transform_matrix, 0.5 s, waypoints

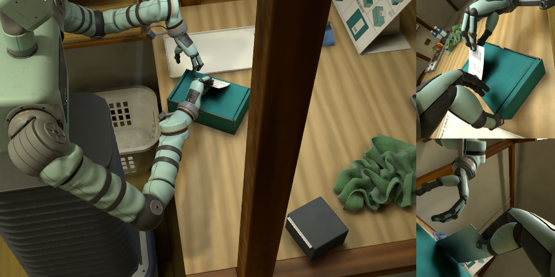R 474 122 936, 59 64 -49, 27 42 87, 0, tips 11 35 104, 15 42 105, 3 43 105. L 425 239 912, -10 10 -99, -72 68 14, 48, tips 13 -9 104, 18 -70 106, 4 -70 105. Base. Camera 309 -953 2082, 9 60 -79, 99 -17 -1
right matrix: -0.757 0.273 0.594 0.474 0.649 0.417 0.636 0.122 -0.074 0.867 -0.493 0.936; gripper: 0.000; thumb: 0.011 0.035 0.104; index: 0.015 0.042 0.105; middle: 0.003 0.043 0.105
left matrix: -0.685 -0.721 -0.100 0.425 -0.728 0.679 0.097 0.239 -0.002 0.140 -0.990 0.912; gripper: 0.048; thumb: 0.013 -0.009 0.104; index: 0.018 -0.070 0.106; middle: 0.004 -0.070 0.105
base: 0.000 0.000 0.000

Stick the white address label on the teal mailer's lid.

right matrix: -0.755 0.235 0.613 0.465 0.654 0.354 0.669 0.109 -0.060 0.905 -0.421 0.903; thumb: 0.014 0.052 0.096; index: 0.016 0.030 0.100; middle: 0.004 0.038 0.103
left matrix: -0.685 -0.721 -0.100 0.425 -0.728 0.678 0.098 0.239 -0.003 0.139 -0.990 0.912; thumb: 0.013 -0.008 0.104; index: 0.017 -0.070 0.106
